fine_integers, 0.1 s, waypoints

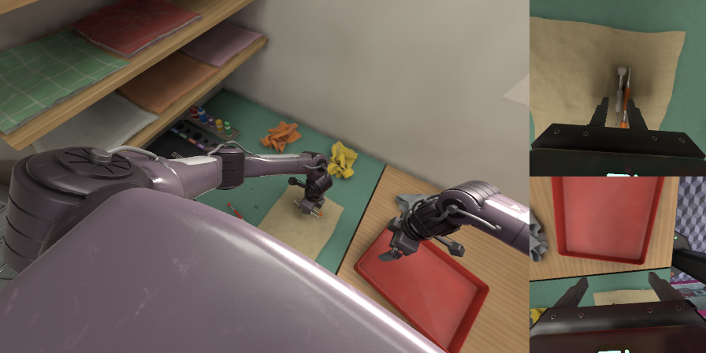R 460 -183 181, 0 0 -100, -100 0 0, 110. L 479 84 31, 0 0 -100, 100 0 0, 32. Base. Head 35 59. Camera 113 37 839, 41 29 -86, 57 -82 0
45972,-18263,18143,22195,-22229,15,11000,47899,8406,3136,-22241,-22138,-34,3214,0,0,0,6076,10366

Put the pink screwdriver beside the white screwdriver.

45973,-18235,18133,22180,-22195,70,11000,48203,9673,5295,-22207,-22148,-86,3214,0,-54,1,6076,10366
